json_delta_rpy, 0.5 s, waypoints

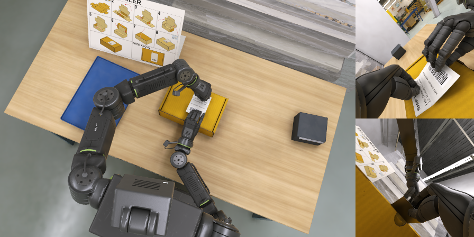R 485 6 910, 90 -7 -43, 44 10 89, 0, tips 13 32 104, 17 45 105, 4 44 106, -9 51 101, -26 59 95. L 560 4 895, 0 0 -100, -1 100 0, 0, tips 11 -40 103, 15 -44 105, 4 -40 105, -11 -42 102, -23 -43 92. Base. Camera 95 -60 2165, 26 9 -96, 37 -93 1

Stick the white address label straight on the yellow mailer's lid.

{"right": {"position": {"x": 1.1, "y": -0.1, "z": -0.5}, "rotation": {"roll": 0.0, "pitch": 0.1, "yaw": 0.0}, "grip": 0.32, "thumb": {"thumb_x": -1.2, "thumb_y": -16.3, "thumb_z": 0.0}, "index": {"index_x": 0.0, "index_y": 9.0, "index_z": 0.0}, "middle": {"middle_x": 0.0, "middle_y": 11.0, "middle_z": 0.0}, "ring": {"ring_x": -1.2, "ring_y": 5.7, "ring_z": 0.3}, "little": {"little_x": 4.0, "little_y": -0.7, "little_z": -2.4}}, "left": {"position": {"x": 1.7, "y": 0.9, "z": -6.1}, "rotation": {"roll": 0.2, "pitch": 0.0, "yaw": 0.0}, "thumb": {"thumb_x": 1.5, "thumb_y": 1.2, "thumb_z": -0.6}, "index": {"index_x": 2.8, "index_y": -0.5, "index_z": 0.9}, "middle": {"middle_x": -1.2, "middle_y": -1.0, "middle_z": 0.9}, "ring": {"ring_x": 0.0, "ring_y": 0.1, "ring_z": 0.0}, "little": {"little_x": 0.0, "little_y": -0.8, "little_z": 0.0}}, "base": {"forward": 0.0, "left": -0.1, "turn_left": 0.0}}
